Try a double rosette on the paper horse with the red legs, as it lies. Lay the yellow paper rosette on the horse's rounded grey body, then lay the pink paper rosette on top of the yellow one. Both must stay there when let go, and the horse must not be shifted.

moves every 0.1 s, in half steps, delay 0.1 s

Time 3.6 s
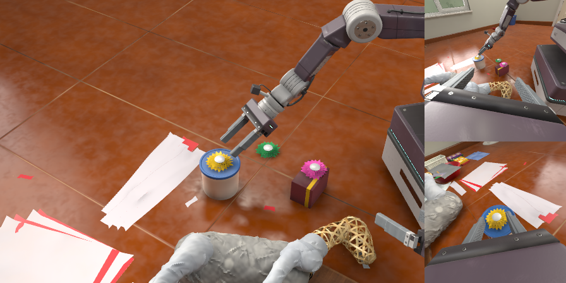C544 R498783540428560467458500591056e590694564 L593739440459539583590531530110e645666422

hold
hold
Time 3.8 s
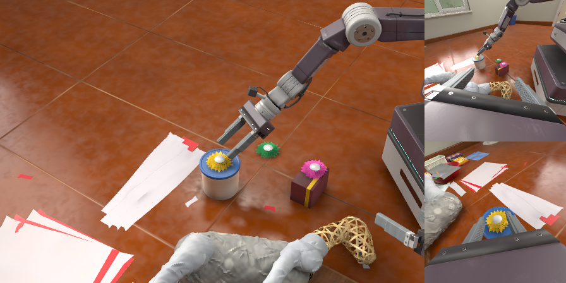C544 R498783540427560467458500591056e589695564 L593739440459539583590531530110e645667422

R499498503
hold
hold
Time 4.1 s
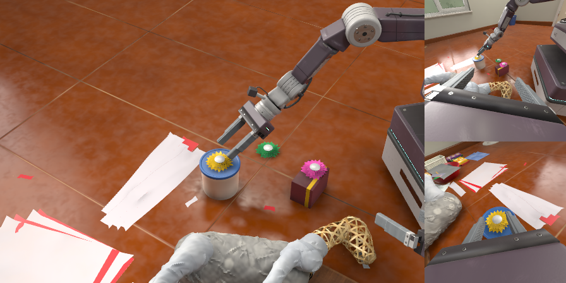C544 R497783540427560467459500591056e589695564 L593739440459539583590531530110e645667422

hold
R500498500
hold
R500496500
hold
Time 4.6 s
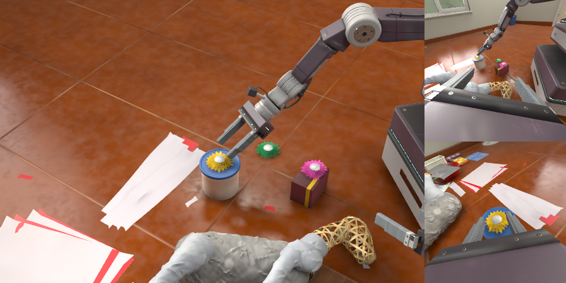C544 R497783540427560467459500591056e589695564 L593739440459539583590531530110e645667422

hold
hold
R488502496
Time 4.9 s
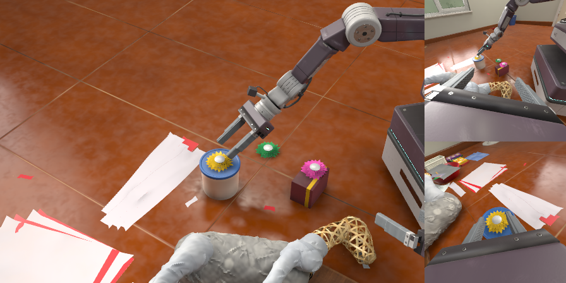C544 R497783540427560467459500591056e589694564 L593739440459539583590531530110e645667422

R474508488
R459518481
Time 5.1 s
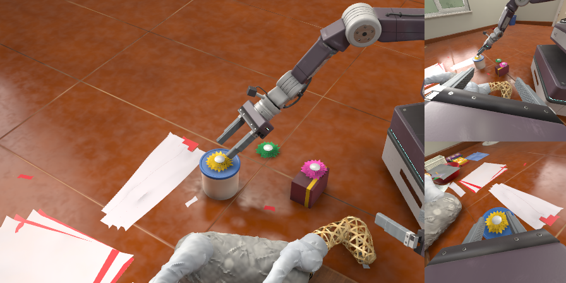C544 R496783539427560467459500591056e589698563 L593739440459539583590531530110e645667422

R449524476
R458530482
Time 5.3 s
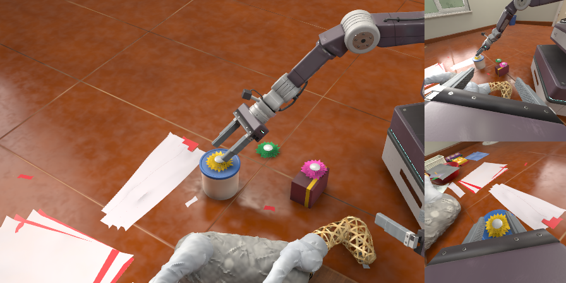C544 R492785538427560467459500591056e589701563 L593739440459539583590531530110e645667422

R475534490
R496524500 L501498502
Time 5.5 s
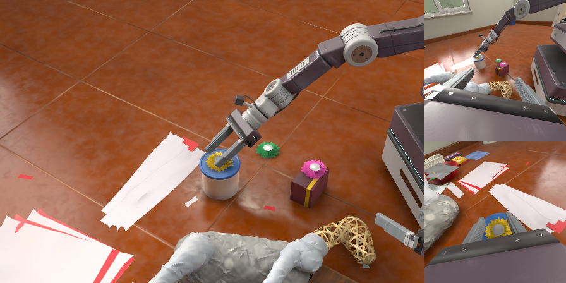C544 R487789535428561467458500591056e590715561 L593739440459539583590531530110e645666422

R517510508
R530498514
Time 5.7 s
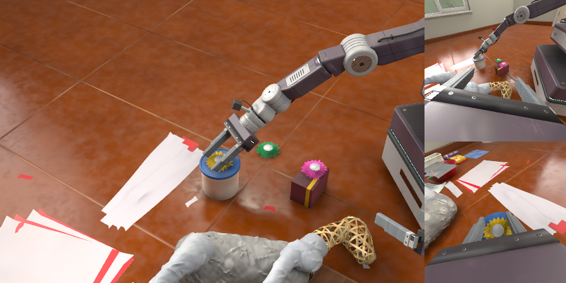C544 R487792535428561467459500591056e590716561 L593739440459539583590531530110e645666422

R538498519
R541500519
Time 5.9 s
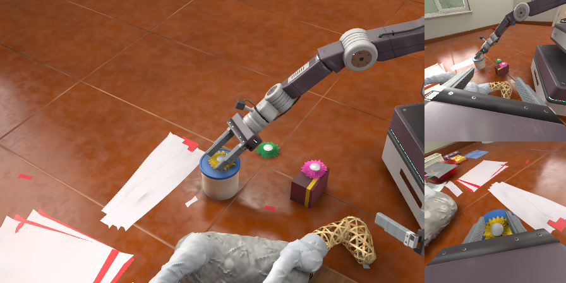C544 R490792537427560467459500591056e589711562 L593739440459539583590532530110e645666422

R540498518
R535498514
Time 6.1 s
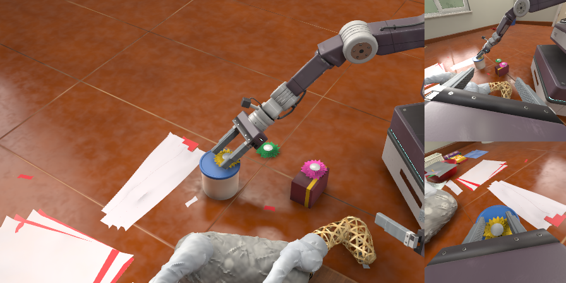C544 R495792539427560467459500591057e589704563 L593739440459539583590531530110e645667422

R526498512
R517500508
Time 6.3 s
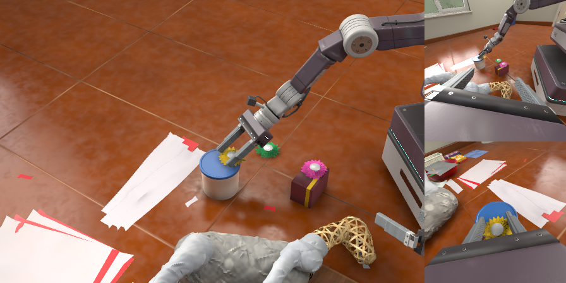C544 R498791541427560467459500591056e589701564 L593739440459539583590531530110e645667422

hold
R502498499
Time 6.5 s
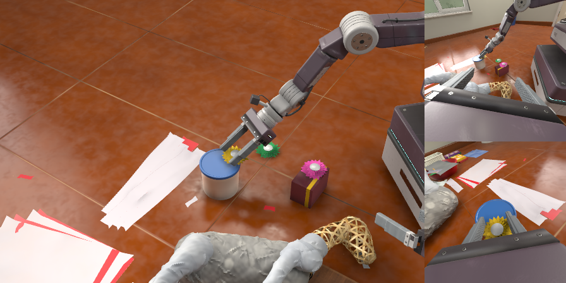C544 R500792542427560467459500591056e589701565 L593739440459539583590531530110e645667422

R502498499
hold
hold
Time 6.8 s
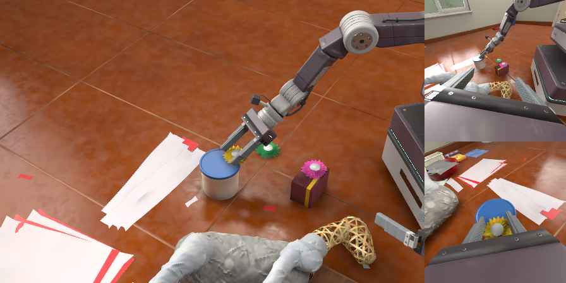C544 R500792541427560467459500591056e589701565 L593739440459539583590531530110e645667422

R500498500500500500532
hold
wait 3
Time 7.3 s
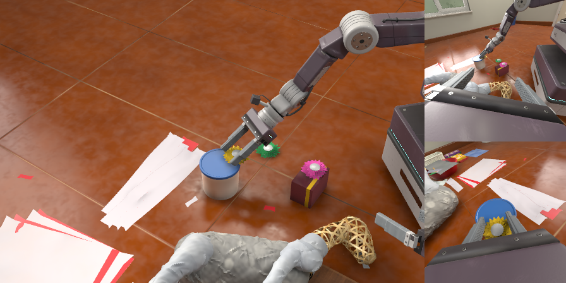C544 R500792541427560467459500591056e589701565 L593739440459539583590531530110e645666422

hold
hold
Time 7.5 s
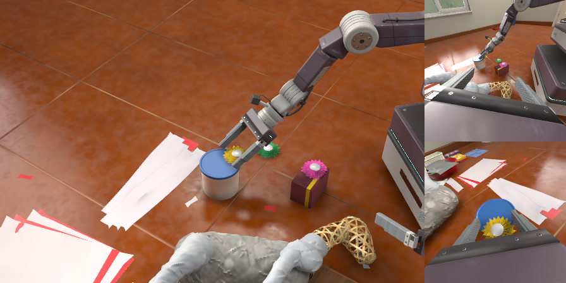C544 R500792541427560467459500591088e589701565 L593739440459539583590531530110e645666422

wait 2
R509498504
R520498509
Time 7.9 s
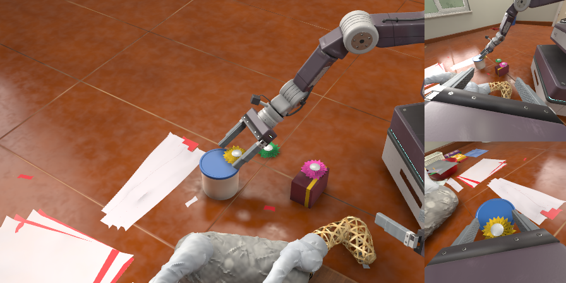C544 R500792541427560467459500591088e589701565 L593739440459539583590531530110e645666422

R526498512
R526500512
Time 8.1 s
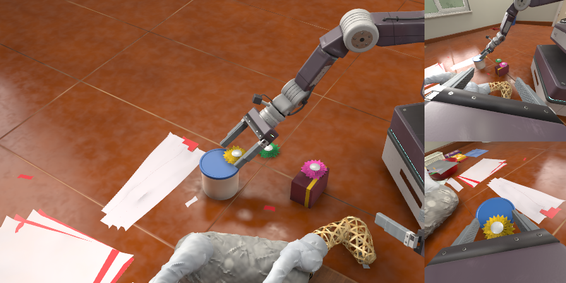C544 R503792543427560467459500591088e589698565 L593739440459539583590531530110e645667422

R518504510
R508510505
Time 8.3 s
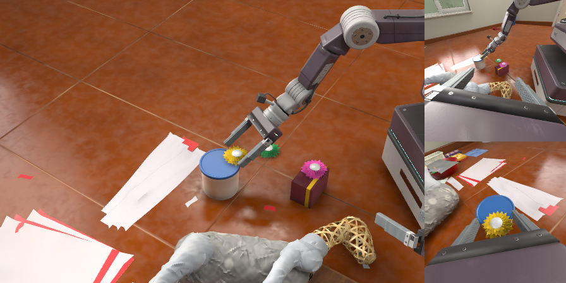C544 R505792543427560467459500591088e589697566 L593739440459539583590531530110e645667422

R503508501
hold
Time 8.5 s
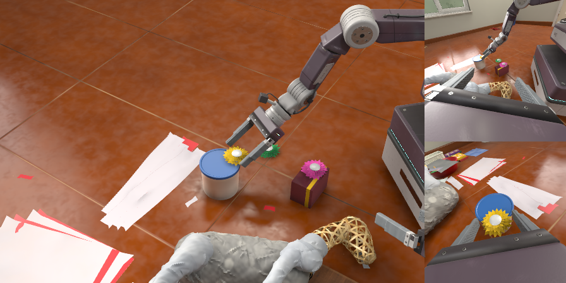C544 R506793544427560467459500591088e589698566 L593739440459539583590531530110e645667422

R500498500
R500498500500500500497
hold
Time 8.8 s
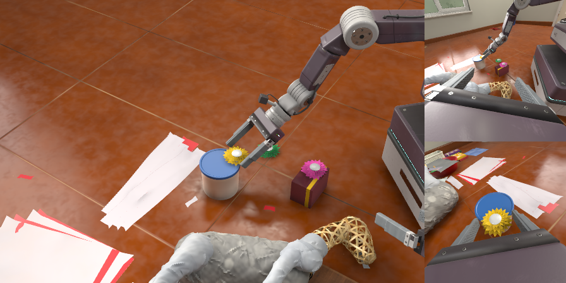C544 R506793544427560467459500591088e589698566 L593739440459539583590531530110e645667422

hold
R500498500500500500497
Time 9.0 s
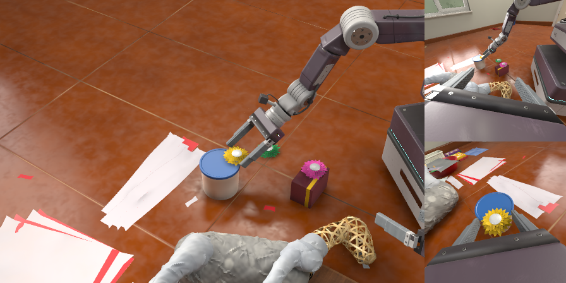C544 R506793544427560467459500591085e589698566 L593739440459539583590531530110e645667422

hold
R500498500498500501497
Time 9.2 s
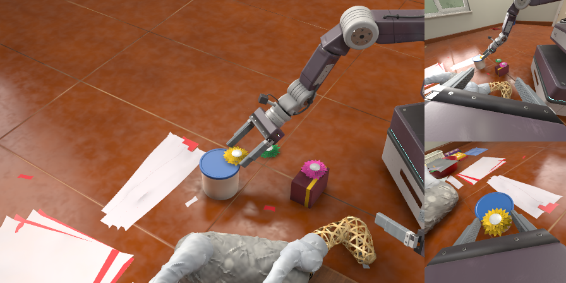C544 R506793544427560467459500591082e589698566 L593739440459539583590531530110e645667422

hold
R500498500500500500497
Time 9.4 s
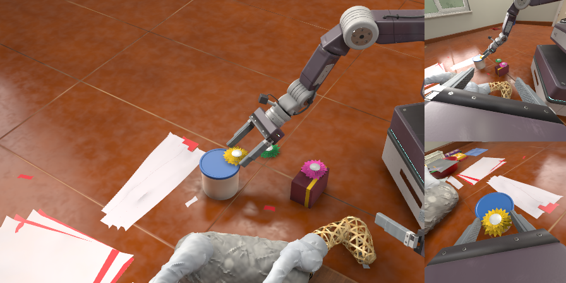C544 R506793544427560467459500591079e589698566 L593739440459539583590531530110e645667422

R500498500
R500498500500500500497
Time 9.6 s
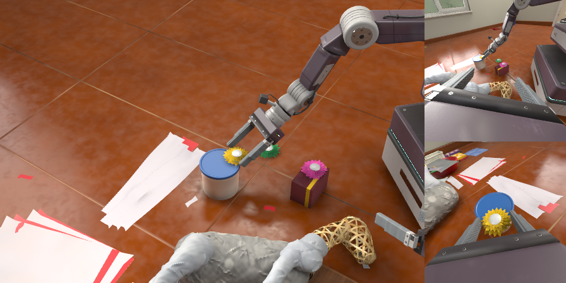C544 R506793544427560467459500591077e589698566 L593739440459539583590531530110e645667422

hold
hold
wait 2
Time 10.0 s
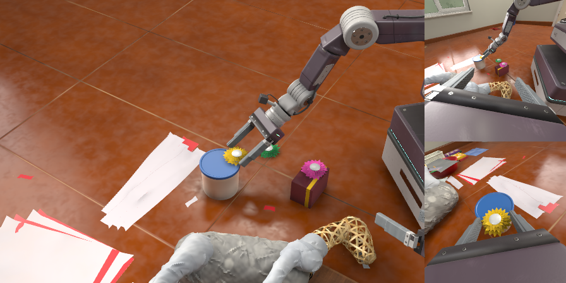C544 R506793544427560467459500591076e589698566 L593739440459539583590531530110e645667422

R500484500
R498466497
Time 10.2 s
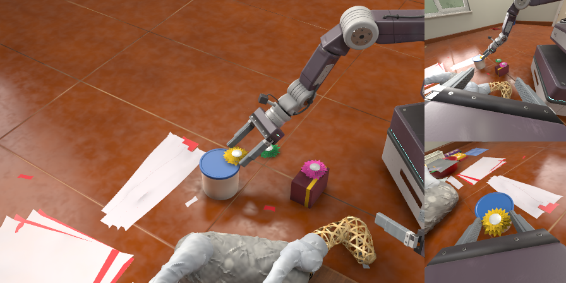C544 R506792544427560467459500591076e589697566 L593739440459539583590531530110e645667422

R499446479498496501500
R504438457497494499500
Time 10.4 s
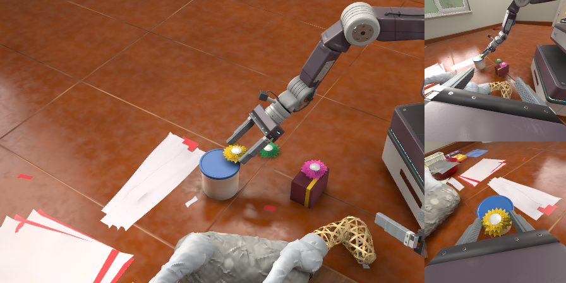C544 R505787542427560466458500591077e590693566 L593739440459539583590531530110e645667422

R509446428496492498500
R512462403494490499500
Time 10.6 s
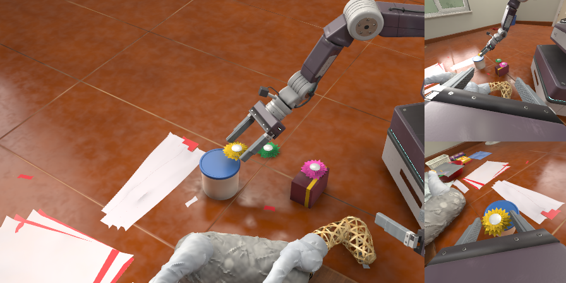C544 R506782538428560465456501590077e590690564 L593739440459539583590531530110e645667422

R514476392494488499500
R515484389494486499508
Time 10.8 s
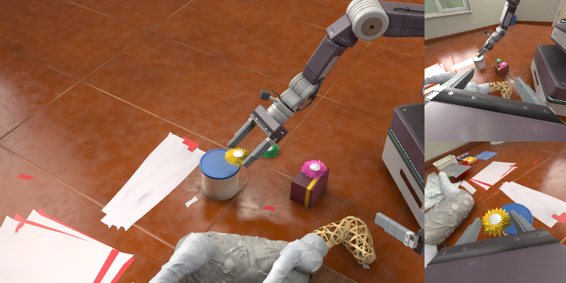C544 R507779524430560460452503588078e592686556 L593739440459539583590531530110e645667422

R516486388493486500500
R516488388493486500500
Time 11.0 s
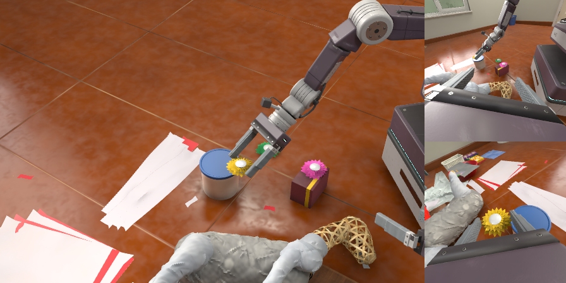C544 R508778515432559456449505586078e592686554 L593739440459539583590531530110e645667422

R517488389492486498500
R517488389492484498500
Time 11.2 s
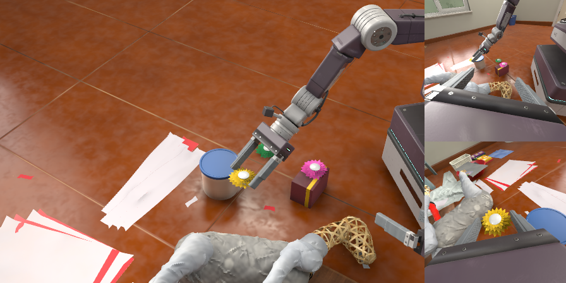C544 R511776500435558451444508582077e594688546 L593739440459539583590531530110e645666422

R519488388493486500500
R517492389493488500508
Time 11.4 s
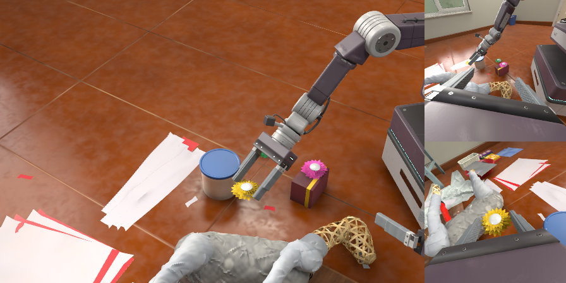C544 R512776491438558447441510580077e594689543 L593739440459539583590531530110e645666422

R517498389494488499500
R517504392494488499500
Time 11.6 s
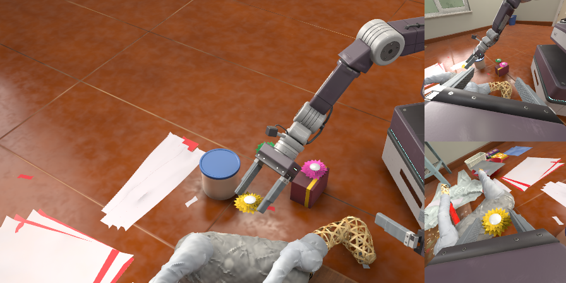C544 R514775479440557443437512577077e596691538 L593739440459539583590531530110e645666422

R514508406496492500500
R510510423496496500508
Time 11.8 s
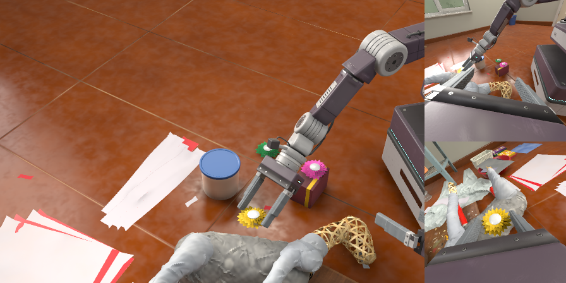C544 R515776468443556440434513574077e597696533 L593739440459539583590531530110e645666422

R508508445
R504506465498498501500
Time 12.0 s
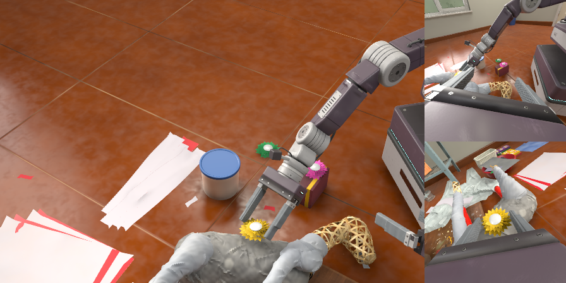C544 R517778459444556439434514573076e599703529 L593739440459539583590531530110e645666422

R501502483
R501500494500500500500
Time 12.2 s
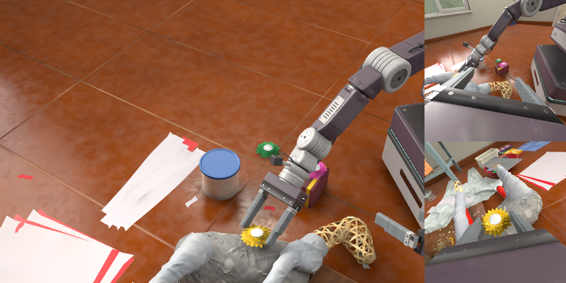C544 R517778457444555438433514573076e600705528 L593739440459539583590531530110e645666422

hold
R500498500
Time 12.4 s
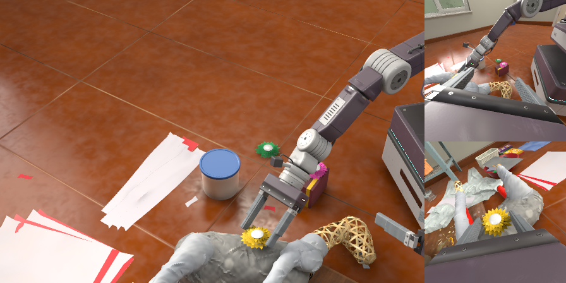C544 R517778457444555438433514573076e600706528 L593739440459539583590531530110e645666422

hold
hold
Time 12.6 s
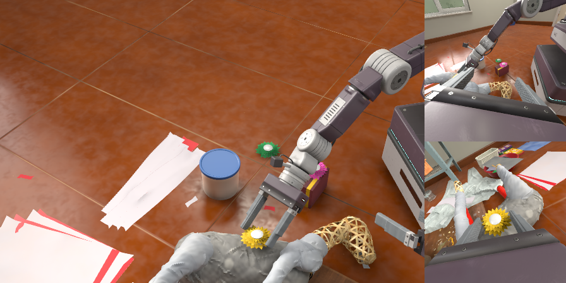C544 R517778457444555438433514573076e600706528 L593739440459539583590531530110e645666422

hold
R496508498
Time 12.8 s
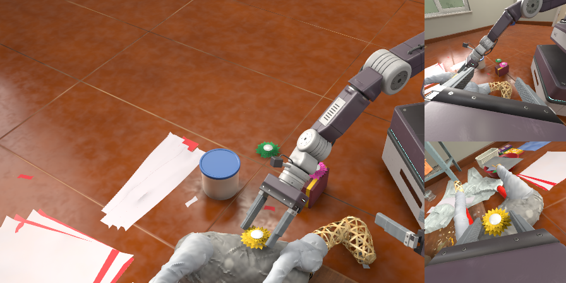C544 R517778457444555438433514573076e600706528 L593739440459539583590531530110e645666422

R491516494
R490522492
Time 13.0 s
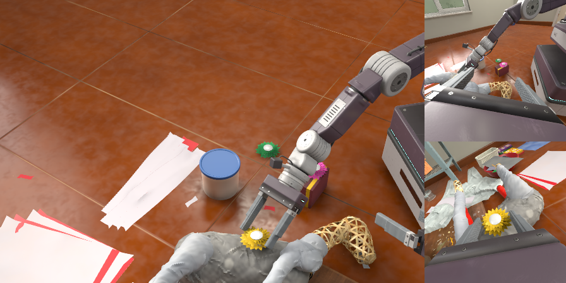C544 R516780456444556438433514573076e600707528 L593739440459539583590531530110e645666422

R492520495
R496516498
